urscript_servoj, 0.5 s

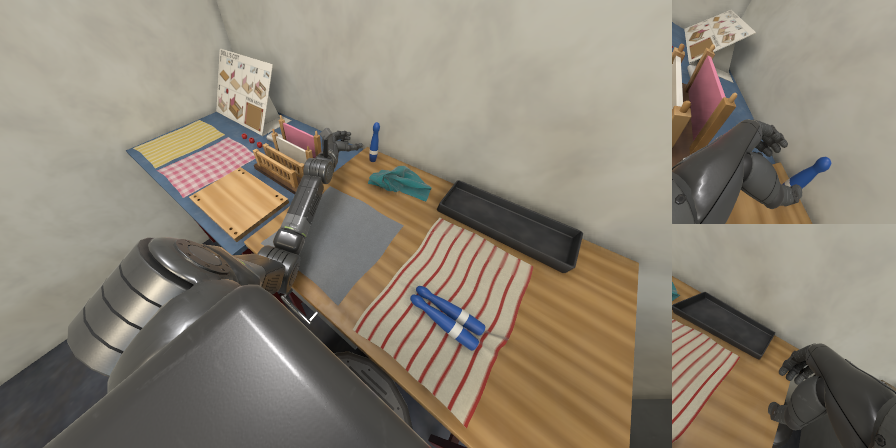R joints 70 64 -51 112 -113 78 -133, 497 -279 1024, 0 17 -99, 100 -1 0, 42, tips 15 18 124, 21 75 126, 4 75 126, -12 76 122, -27 78 109. L joints 26 18 18 79 14 -25 79, 655 478 927, 93 -31 -18, -31 -95 0, 59, tips 15 -10 125, 21 -84 126, 4 -83 126, -13 -84 122, -27 -82 111. Torso joints 281. Base. Head 40 49. Camera 75 50 1365, 46 42 -78, 64 -76 -3
servoj([1.2143, 1.1102, -0.8852, 1.9587, -1.9664, 1.3602, -2.3195]) # right
rq_move(143) # right
set_thumb([0.015, 0.018, 0.124]) # right
set_index([0.021, 0.075, 0.126]) # right
set_middle([0.004, 0.075, 0.126]) # right
set_ring([-0.012, 0.076, 0.122]) # right
set_little([-0.027, 0.078, 0.109]) # right
servoj([0.4481, 0.3184, 0.3099, 1.3786, 0.2408, -0.4313, 1.3801]) # left
rq_move(99) # left
set_thumb([0.015, -0.010, 0.125]) # left
set_index([0.021, -0.084, 0.126]) # left
set_middle([0.004, -0.083, 0.126]) # left
set_ring([-0.013, -0.084, 0.122]) # left
set_little([-0.027, -0.082, 0.111]) # left
set_torso([0.281])
set_base([0.000, 0.000, 0.0000])
set_head([0.7013, 0.8633])

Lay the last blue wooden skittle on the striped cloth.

servoj([1.2142, 1.1112, -0.8847, 1.9602, -1.9659, 1.3600, -2.3190]) # right
set_middle([0.004, 0.076, 0.126]) # right
servoj([0.5292, 0.2735, 0.2911, 1.1761, 0.2083, -0.2835, 1.3582]) # left
set_thumb([0.015, -0.010, 0.124]) # left
set_middle([0.004, -0.082, 0.125]) # left
set_little([-0.027, -0.086, 0.109]) # left
set_base([0.000, 0.000, -0.0001])
